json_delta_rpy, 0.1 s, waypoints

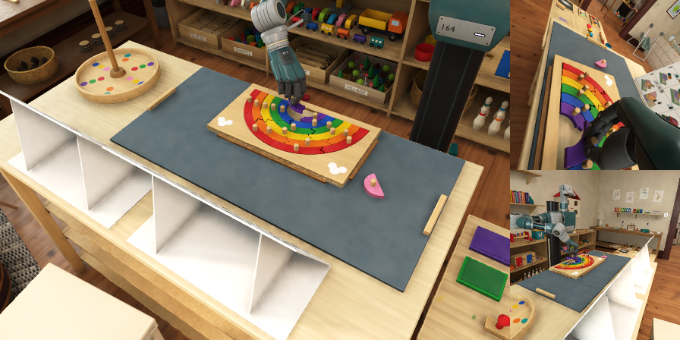R 389 -317 82, 0 0 -100, 51 86 0, 6, tips 15 36 124, 24 56 126, 6 57 125, -10 41 63, -22 39 57. Base. Camera 1189 148 780, -54 -42 -73, -56 83 -6

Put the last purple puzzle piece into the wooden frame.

{"arm": {"position": {"x": 1.2, "y": -3.3, "z": -16.7}, "rotation": {"roll": -0.4, "pitch": 0.1, "yaw": -0.5}, "grip": 0.00, "thumb": {"thumb_x": 0.8, "thumb_y": 3.7, "thumb_z": -1.0}, "index": {"index_x": -0.6, "index_y": -2.4, "index_z": -0.8}, "middle": {"middle_x": 0.0, "middle_y": -0.4, "middle_z": -0.8}, "ring": {"ring_x": 0.0, "ring_y": 0.1, "ring_z": -0.2}, "little": {"little_x": 0.2, "little_y": 0.1, "little_z": 0.7}}, "base": {"forward": 0.1, "left": 0.1, "turn_left": 0.1}}
